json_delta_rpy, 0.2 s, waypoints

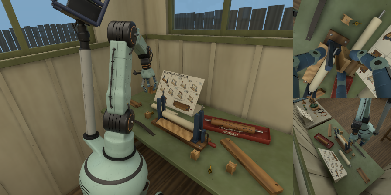R 350 202 282, 11 1 -99, 99 1 11, 44, tips 0 -40 146, 22 11 150, -22 11 150. Base. Camera -347 -580 740, 57 68 -45, 74 -67 -8

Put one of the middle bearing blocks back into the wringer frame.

{"arm": {"position": {"x": 3.1, "y": -37.3, "z": 32.0}, "rotation": {"roll": -0.6, "pitch": 0.2, "yaw": -0.1}, "grip": 0.21, "thumb": {"thumb_x": 0.0, "thumb_y": -0.3, "thumb_z": 0.2}, "index": {"index_x": -5.3, "index_y": -1.3, "index_z": -1.4}, "middle": {"middle_x": 5.3, "middle_y": -1.0, "middle_z": -1.6}}, "base": {"forward": -0.1, "left": 0.0, "turn_left": 0.0}}
